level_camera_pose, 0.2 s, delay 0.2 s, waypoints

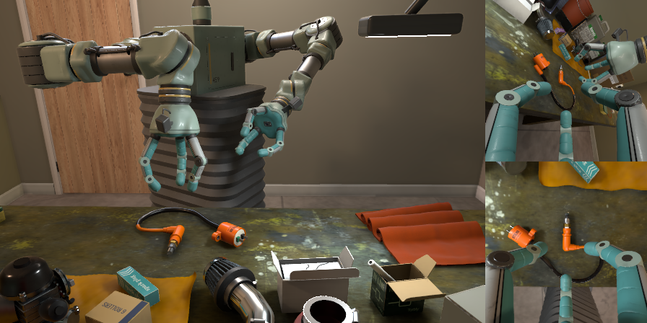R -135 259 650, -3 98 -20, -85 8 52, 60, tips 0 -38 146, 33 19 146, -33 19 147. L 10 230 798, -50 35 -79, -25 -94 -25, 50, tips 0 33 146, 28 -16 146, -28 -17 146. Camera 1240, -1 32 95, 100 2 0
R466565413497598480415508552060t500500500i500500500m500500500 L503557450450535421475406475050t500500500i500500500m500500500

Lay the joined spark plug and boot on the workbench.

R466562413496598480415507552060 L503558449450535421475407475050
